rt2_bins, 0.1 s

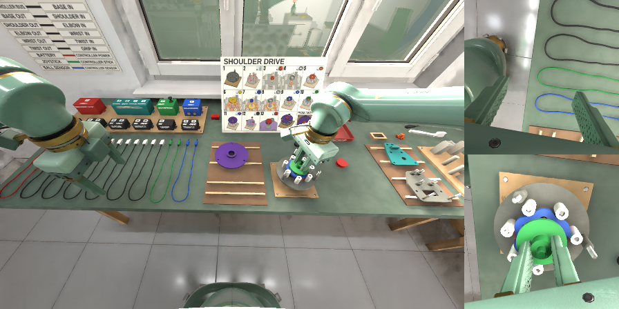R 497 -218 97, -1 0 -100, 95 31 -1, 23. L 410 298 172, 0 0 -100, 100 -9 0, 77. Base. Head 0 51. Camera 212 0 495, 63 0 -78, 0 -100 0

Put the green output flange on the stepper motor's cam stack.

0 128 128 127 128 128 128 170 128 128 128 128 128 128 77 128 128 128 128 128
